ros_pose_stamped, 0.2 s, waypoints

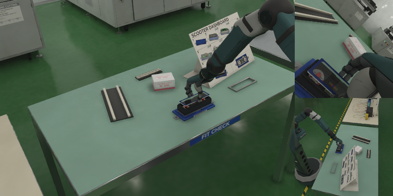R 190 -607 72, -2 1 -100, 21 -98 -1, 43, tips 16 17 125, 24 75 125, 6 75 125. Base. Camera 773 434 871, -27 -79 -56, -93 36 -7
pose: {position: {x: 0.1904, y: -0.6073, z: 0.0718}, orientation: {x: -0.995, y: -0.103, z: 0.007, w: 0.005}}
gripper: {position: 0.0428}
thumb: {thumb_x: 0.0156, thumb_y: 0.0170, thumb_z: 0.1247}
index: {index_x: 0.0240, index_y: 0.0747, index_z: 0.1250}
middle: {middle_x: 0.0062, middle_y: 0.0749, middle_z: 0.1250}
base: {forward: 0.0000, left: 0.0000, turn_left: 0.000}

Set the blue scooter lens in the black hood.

pose: {position: {x: 0.1909, y: -0.6066, z: 0.0657}, orientation: {x: -0.995, y: -0.103, z: 0.007, w: 0.005}}
gripper: {position: 0.0278}
thumb: {thumb_x: 0.0160, thumb_y: 0.0213, thumb_z: 0.1243}
index: {index_x: 0.0238, index_y: 0.0725, index_z: 0.1247}
middle: {middle_x: 0.0061, middle_y: 0.0727, middle_z: 0.1245}
